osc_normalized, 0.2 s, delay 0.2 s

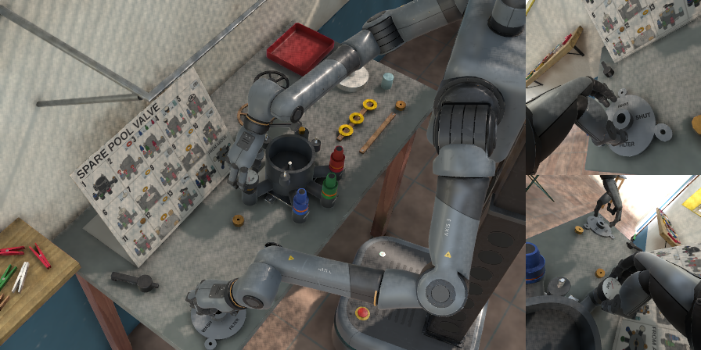R 510 184 98, -1 -1 -100, 24 97 -2, 40, tips 17 18 123, 26 76 124, 6 74 124, -14 43 56. L 452 513 49, 1 -1 -100, -100 -9 -1, 62, tips 17 -8 123, 27 -86 125, 6 -86 125, -13 -40 67. Camera 127 1063 1407, 22 -55 -80, -93 -37 0

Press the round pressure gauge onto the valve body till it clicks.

[-0.003, 0.002, -0.004, 0.000, 0.000, 0.000, 0.47, 0.000, 0.000, 0.000, 0.000, 0.000, 0.000, 0.000, 0.000, 0.000, 0.000, 0.000, 0.000, 0.000, 0.000, 0.000, 0.000, 0.000, 0.000, -0.29, 0.000, 0.000, 0.000, 0.000, 0.000, 0.000, 0.000, 0.000, 0.000, 0.000, 0.000, 0.000]
